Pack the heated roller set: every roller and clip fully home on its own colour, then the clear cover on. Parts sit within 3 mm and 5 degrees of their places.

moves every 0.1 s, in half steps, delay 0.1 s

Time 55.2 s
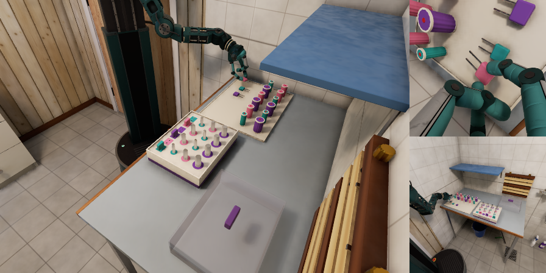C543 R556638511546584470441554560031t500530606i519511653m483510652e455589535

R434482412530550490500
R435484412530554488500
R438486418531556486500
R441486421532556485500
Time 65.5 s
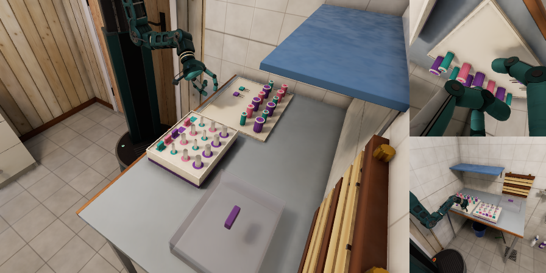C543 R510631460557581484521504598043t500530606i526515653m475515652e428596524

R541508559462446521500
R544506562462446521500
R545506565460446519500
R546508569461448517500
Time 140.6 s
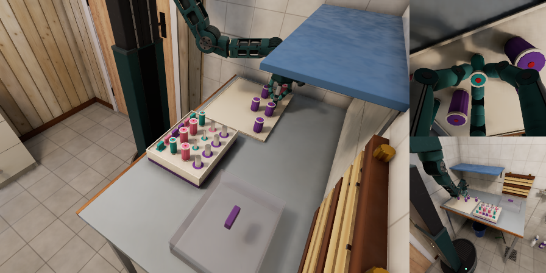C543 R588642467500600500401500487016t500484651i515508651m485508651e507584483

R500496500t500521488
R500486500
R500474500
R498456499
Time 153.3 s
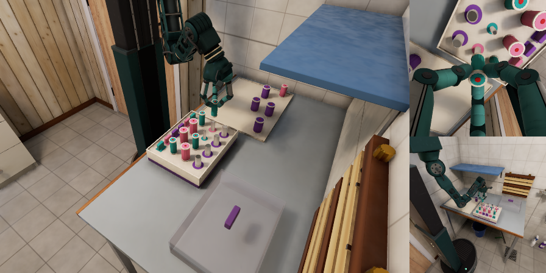C543 R509612406500600500414500551016t500484651i514508651m486508651e474591466

R475536471
R490532487499502502500
R498522495
R502512501
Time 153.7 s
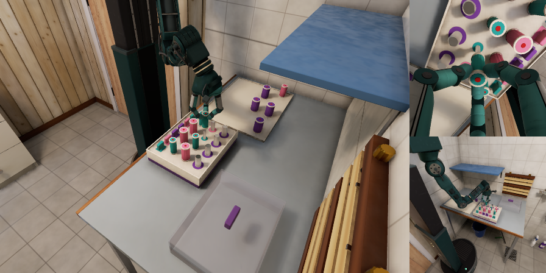C543 R505619401500600500416500554016t500484651i514508651m486508651e472592466

R500504500498500499500
hold
hold
R501504503
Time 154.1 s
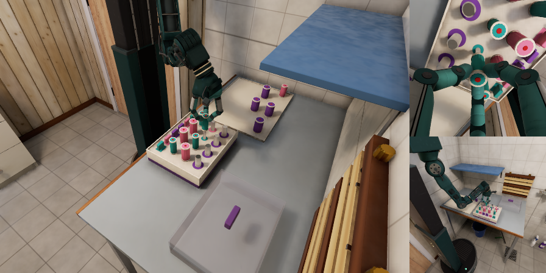C543 R505620401500600500416500554016t500484651i514508651m486508651e472592466

R500510504498500499500
R500518504
R499524502
R500532500
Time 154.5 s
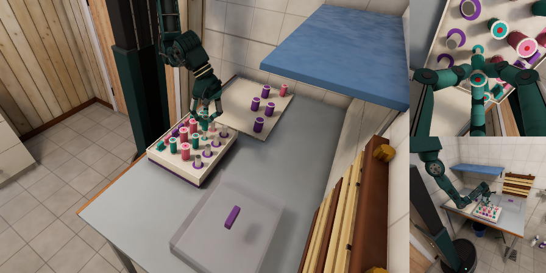C543 R505622401500600499416501554016t500484651i514508651m486508651e471593469

R500538500
R500536500
R499530502t500521488i473484481m526484482
R499520502
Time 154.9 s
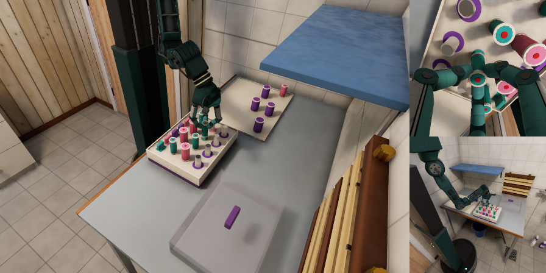C543 R505629401500600499416501554016t500484651i514508651m486508651e471593471

R502512501
R502506501
hold
hold
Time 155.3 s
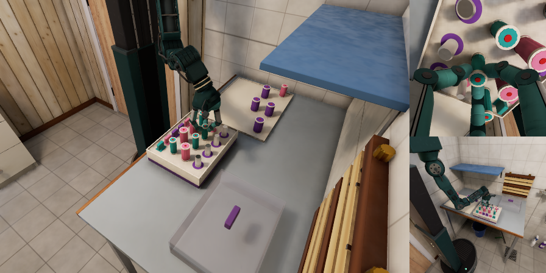C543 R505632401500600499416501554016t500484651i514508651m486508651e470594471

Rt500511495i486491492m514492492
R499500502t500500501i499500500m501500500
Rt500499500i501500500m499500500
Rt500499500i501501500m499501500
Rt500499499m499501500
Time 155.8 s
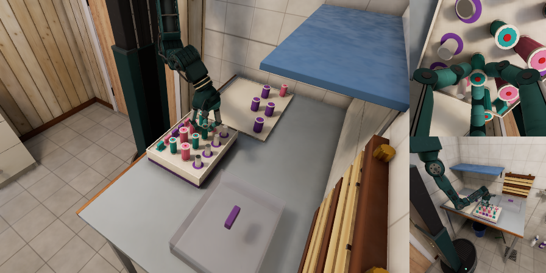C543 R505631401500600499416501554020t500481652i516509652m485509651e470594471

R500498500t500498499i502501499m498501499
R500482500t500490500i508505500m492505500
R502464501t500487501i511506501m490506501
R512452509500498500500t500491501i508505501
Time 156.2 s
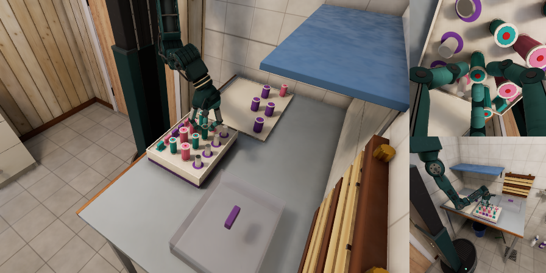C543 R505629401500600499416501554032t500475652i521512651m480511651e470594471

R524452520500496500500m495503501
R543462538500494500500
R563474559500492500500
R581490579502486501500
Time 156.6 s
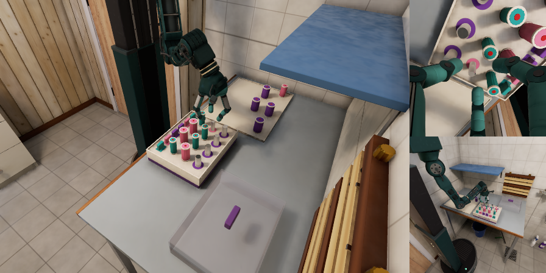C543 R511621407501600499414501551045t500469652i527515652m474515652e473593470

R592500588500482500500
R597508592500478500500
R599508592501474498500
R599508592503472499500
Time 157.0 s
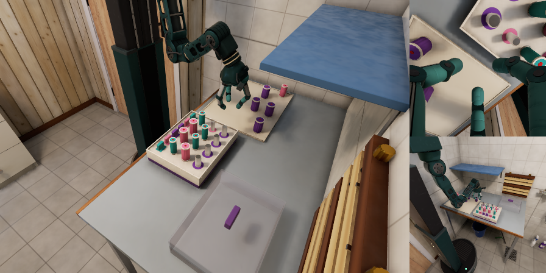C543 R531621425500600498408501538045t500469652i527515652m473515652e477594477

R597510592502470501500
R597510592502470501500
R598508590501470498500
R598506590501468498500
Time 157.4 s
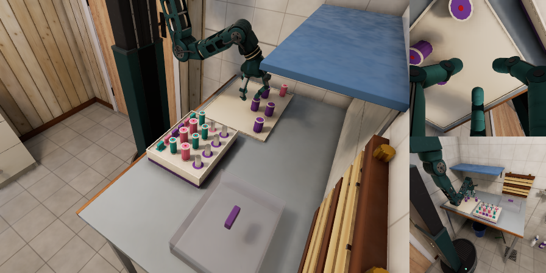C543 R554623447500600499401500515045t500469652i527515652m473515652e486593481

R598506590501468498500
R597508592503470499500
R597508592503472499500
R598508590501472498500
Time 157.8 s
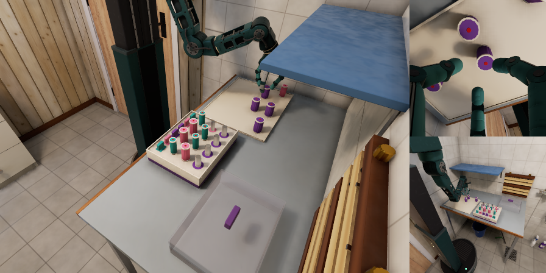C543 R575624466499600500400499493045t500469652i527515652m473515652e498589484

R600508591501474498500
R597510587501478498500
R592512583501482498500
R579518572501486498500
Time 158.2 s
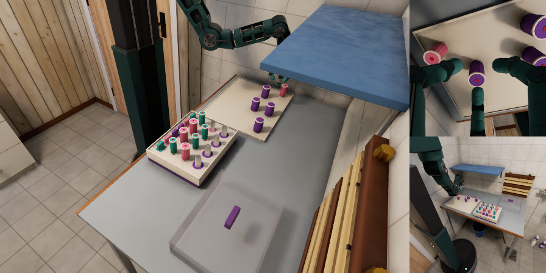C543 R592626483499600499403499478045t500469652i527515652m473515652e510583488

R565526558501490498500
R543536538501494498500
R526540521501496498500
R512534507
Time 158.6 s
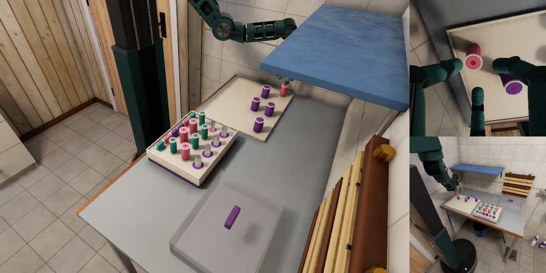C543 R605634495499600499404499471045t500469652i527515652m473515652e522573493

R504522500
R501510498
hold
hold
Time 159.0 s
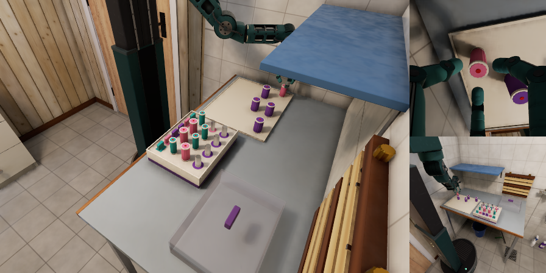C543 R606637495500600500404500470045t500469652i527515652m473515652e523573493

R501514498t500502500i498499500m502499500
R501528498t500508500i493496500m507496500
R501528498t500512500i490494500m510494500
R500518500t500503500i498499500m502499500
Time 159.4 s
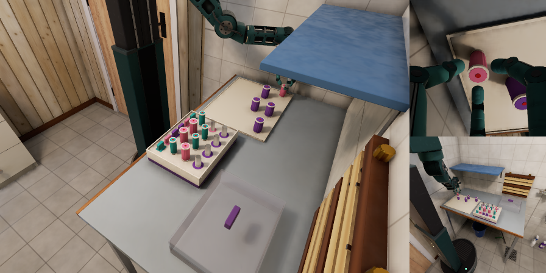C543 R606640495500600500404500471036t500474652i523513652m477513652e524572493

Rt500507497i491495496m510494496
Rt500515493i480489489m520488489
Rt500524488i471483481m529483481
Rt500523488i471484481m528484481
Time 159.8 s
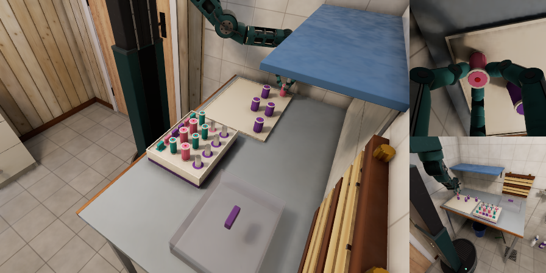C543 R606642495500600500404500471023t500480651i517510651m483510651e524572493

Rm528484481
hold
R498488499
R497474497
R487460489
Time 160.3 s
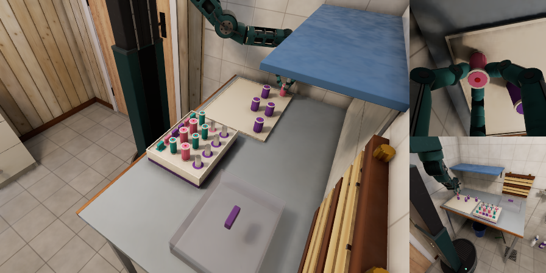C543 R605640495500600500404500470022t500481651i517510650m484509651e523573492

R473450475500504500500
R449450454500508500500
R430456436500510500500
R414468423501514503500
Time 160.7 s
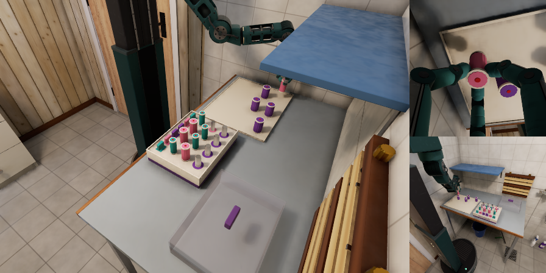C543 R600631490501600500404501473022t500481651i517510650m484509651e517578491

R406474416501518503500
R401478414499522502500
R399478411499524502500
R401478412499526502500
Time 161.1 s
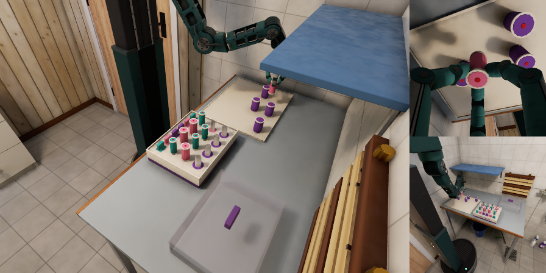C543 R581625473501600500401501485022t500481651i517510650m484509651e502587485

R401478412499528502500
R401478412499528502500
R400478409499528502500
R400478409499526502500
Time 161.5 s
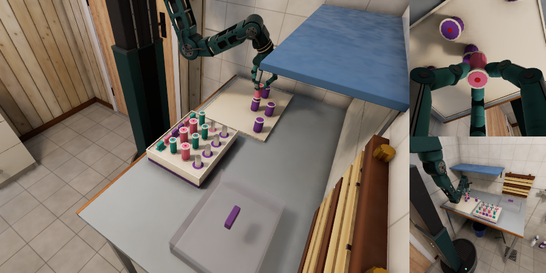C543 R557620453501600500400501507022t500481651i517510650m484509651e486593481

R401480412499526502500
R401478412499524502500
R402478410499524502500
R405480413499520502500
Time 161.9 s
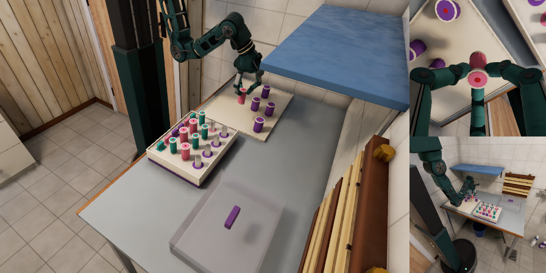C543 R536615434501600500403501525022t500481651i517510650m484509651e479594477

R412484418499516502500
R421496428499512502500
R433508440500510500500
R454522458500506500500
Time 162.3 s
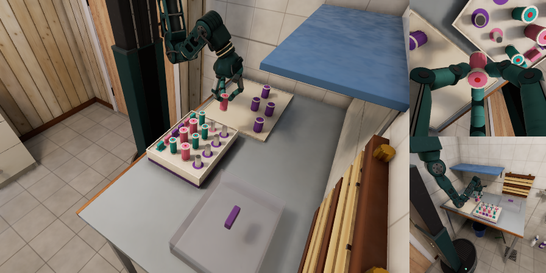C543 R520613420500600500406500535022t500481651i517510650m484509651e476593473

R472532474499504502500
R485532488
R495522496
R500510500
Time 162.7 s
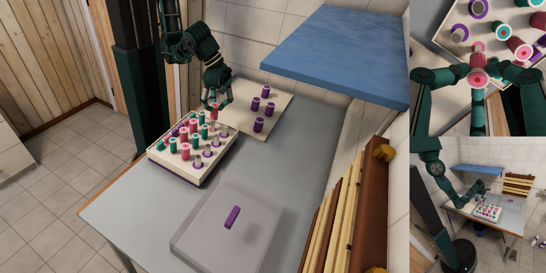C543 R513618413500600500408500538022t500481651i517510650m484509651e473594472

hold
hold
R499506502501500498500
R499512502501500496500
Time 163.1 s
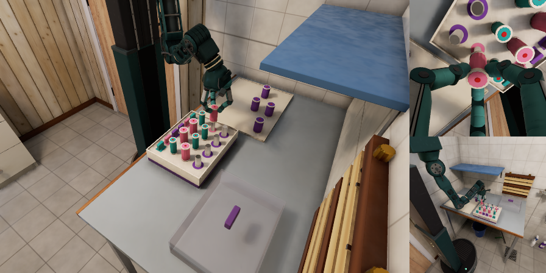C543 R513620413500600500408500538022t500481651i517510650m484509651e473594473

R499520502
R500524500
R500532500
R500536500
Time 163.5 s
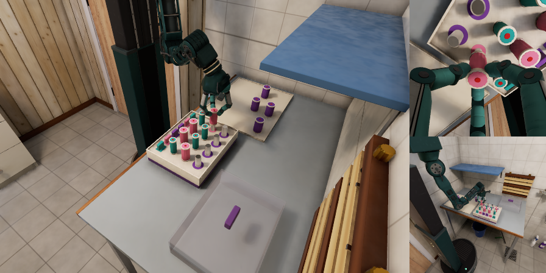C543 R513624414501600500408501538022t500481651i517510650m484509651e472594475

R500534500
R500528500
R500522500
R500514500
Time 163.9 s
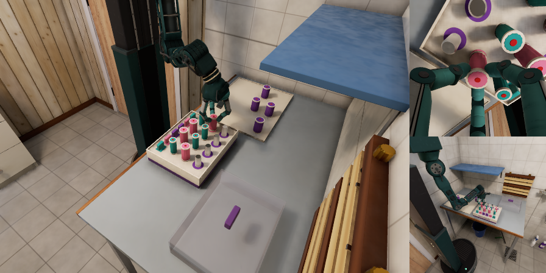C543 R513631413501600500408501538022t500481651i517510650m484509651e471595477

hold
hold
Rt500518491i479487488m521487487
R502500501t500506498i492495497m508495497
Rt500499500i501500500m499500500
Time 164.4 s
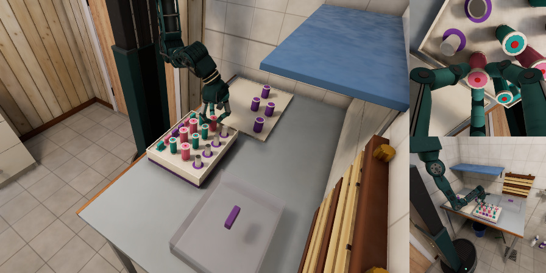C543 R513632413502600500408501538022t500480651i517510651m484509651e470595478

Rt500499500
R500502500501500498500t500498499i501501499m499501499
R500500500t500498500i501501500m499501500
R500484500t500494500i505503500m494503500
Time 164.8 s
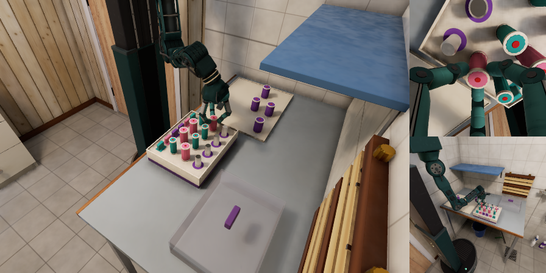C543 R513632414502600501408502538028t500477651i519511651m482511651e470595478

R502466501t500489501i511506501m489506501
R511454504t500490501
R527454508i506504501m493504501
R553466512499498502500
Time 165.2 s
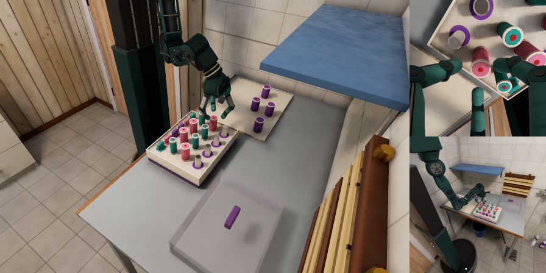C543 R514625414502600500408502538049t500467652i528516652m472516652e471595476

R579482518499496502500t500499500
R604500526499494502500t500499500
R619512530500494500500
R623520531500492500500
